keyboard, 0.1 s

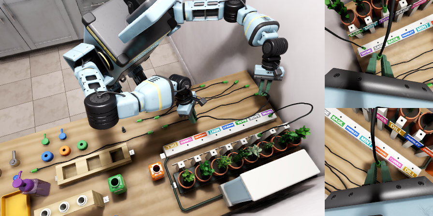R 156 838 400, 38 88 -29, -38 -14 -91, 13. L 476 790 515, 6 88 -48, -95 20 25, 13. Base. Camera 1833, 2 88 48, 100 -2 0

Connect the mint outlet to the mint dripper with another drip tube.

R> d17 f3 w2 k1 e3 l3 x13 L> a2 s5 k2 q3 j1 x13
